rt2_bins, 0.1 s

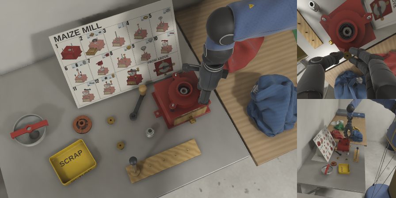R 585 -330 141, 0 1 -100, 74 -67 -1, 14, tips 0 -19 176, 15 17 177, -15 18 177. Base. Camera 249 66 1213, 35 -19 -92, -50 -86 -1

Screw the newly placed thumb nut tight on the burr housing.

0 128 128 128 128 128 93 255 128 128 128 128 128 128 128 128 128 128 128 128
